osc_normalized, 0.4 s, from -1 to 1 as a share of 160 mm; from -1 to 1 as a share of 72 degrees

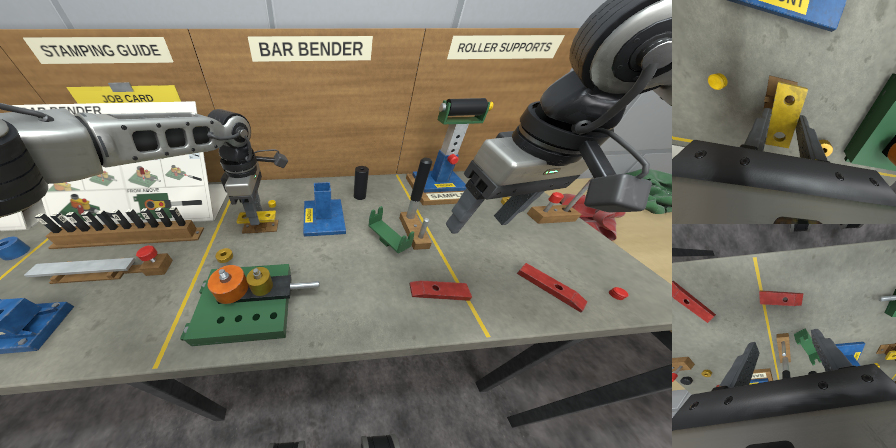R 361 -230 197, 17 3 -98, -17 99 0, 74. L 567 173 54, 0 0 -100, -100 -4 0, 35. Base. Head -3 42. Camera 124 -5 412, 74 -4 -67, -5 -100 0

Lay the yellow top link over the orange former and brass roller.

[0.000, 0.000, 0.000, 0.000, 0.000, 0.000, -0.34, -0.498, -0.064, 0.284, 0.000, 0.000, 0.000, 0.54, 0.000, 0.000, 0.000, 0.000, 0.000]
